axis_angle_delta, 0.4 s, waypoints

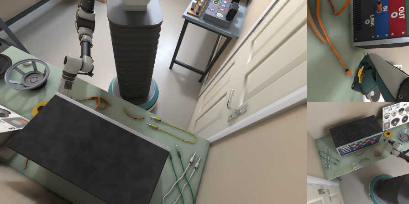R 433 -447 844, 6 -61 -79, 100 9 0, 13, tips 17 27 107, 18 67 108, 7 44 74, -10 40 66, -21 39 60. Base. Camera 892 -109 1632, -44 18 -88, 17 98 12

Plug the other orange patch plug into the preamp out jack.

position: 0.1 -0.9 -4.5; rotation: -0.96 -0.09 -0.28 2.1; gripper: 1.4; thumb: 0.0 0.0 0.0; index: 0.0 0.0 0.0; middle: 0.0 0.0 0.0; ring: 0.0 0.0 0.0; little: 0.0 0.0 0.0
base: 0.0 0.0 0.0
